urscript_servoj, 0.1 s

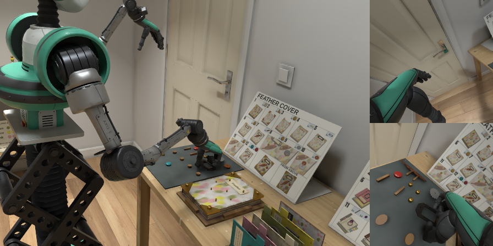R joints 13 28 -18 98 16 -64 24, 513 -238 5, -1 2 -100, 100 -4 -2, 20, tips 17 22 106, 17 71 108, 6 44 74, -10 40 66, -21 39 60. L joints 58 30 -14 103 36 -112 20, 537 259 382, 0 0 -100, -100 0 0, 96, tips 15 12 123, 21 -106 124, 4 -106 125, -13 -107 122, -28 -104 102. Torso joints 321. Base. Camera -260 -1100 651, 56 74 -38, 81 -58 7
servoj([0.2198, 0.4859, -0.3165, 1.7032, 0.2825, -1.1118, 0.4255]) # right
rq_move(201) # right
set_thumb([0.017, 0.022, 0.106]) # right
set_index([0.017, 0.071, 0.108]) # right
set_middle([0.006, 0.044, 0.074]) # right
set_ring([-0.010, 0.040, 0.066]) # right
set_little([-0.021, 0.039, 0.060]) # right
servoj([1.0205, 0.5315, -0.2379, 1.7949, 0.6243, -1.9526, 0.3408]) # left
rq_move(0) # left
set_thumb([0.015, 0.012, 0.123]) # left
set_index([0.021, -0.106, 0.124]) # left
set_middle([0.004, -0.106, 0.125]) # left
set_ring([-0.013, -0.107, 0.122]) # left
set_little([-0.028, -0.104, 0.102]) # left
set_torso([0.321])
set_base([0.000, 0.000, 0.0000])

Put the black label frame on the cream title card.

rq_move(208) # right
set_index([0.017, 0.067, 0.107]) # right
set_little([-0.021, 0.039, 0.059]) # right
set_base([0.000, 0.000, 0.0004])
